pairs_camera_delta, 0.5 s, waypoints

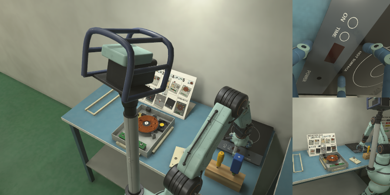R 541 291 1438, 19 60 78, 53 -73 43, 99, tips 0 -65 146, 46 27 147, -46 27 147. Base. Camera 1201, -4 -76 -64

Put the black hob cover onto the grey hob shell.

position x=+5 y=-21 z=-8 rotation rx=+1.0 ry=+0.5 rz=-0.8 grip=-14 thumb thumb_x=+0 thumb_y=+32 thumb_z=-1 index index_x=+0 index_y=+0 index_z=+0 middle middle_x=+0 middle_y=+0 middle_z=+0 | base forward=+0 left=+0 turn_left=+0.0
